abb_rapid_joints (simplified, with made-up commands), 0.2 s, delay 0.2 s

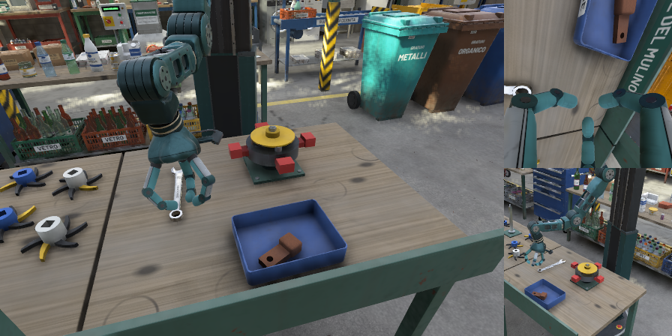R joints 2 29 63 6 -108 -11, 573 22 107, 41 19 -89, 90 7 43, 36, tips 0 -26 136, 23 13 136, -22 13 136. Torso joints 811. Base. Camera 977 187 478, -82 -7 -57, -7 100 -3
MoveAbsJ [2.2,29.5,63.4,5.7,-108.3,-10.5], v10, fine, tool0;
g_MoveTo 35.6;
Set_thumb [0.0,-26.2,136.3];
Set_index [22.7,13.1,136.2];
Set_middle [-22.4,12.9,136.1];
Set_torso [810.8];
Set_base [0.0,0.0,0.0];

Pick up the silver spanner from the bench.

MoveAbsJ [10.9,24.5,62.2,19.5,-107.9,16.3], v300, fine, tool0;
g_MoveTo 36.3;
Set_thumb [0.0,-26.7,136.2];
Set_index [22.7,13.1,137.0];
Set_middle [-22.3,13.5,136.2];
